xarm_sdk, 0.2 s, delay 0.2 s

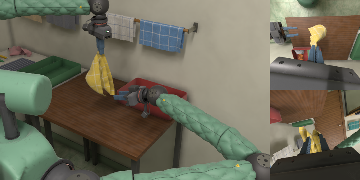R 613 18 207, -1 95 -31, -100 -1 -2, 29. L 642 139 382, 1 0 -100, 24 97 0, 2. Camera -357 -710 903, 73 48 -48, 56 -83 2
right.set_servo_cartesian([613.5, 17.9, 207.0, -177.1, 72.2, -86.6])
right.set_gripper_position(225)
left.set_servo_cartesian([642.1, 138.6, 381.8, 180.0, 0.3, 166.1])
left.set_gripper_position(16)

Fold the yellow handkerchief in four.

right.set_servo_cartesian([609.1, 32.7, 204.0, -144.6, 68.0, -52.3])
right.set_gripper_position(210)
left.set_servo_cartesian([642.2, 138.6, 381.8, 180.0, 0.4, 166.2])
left.set_gripper_position(23)
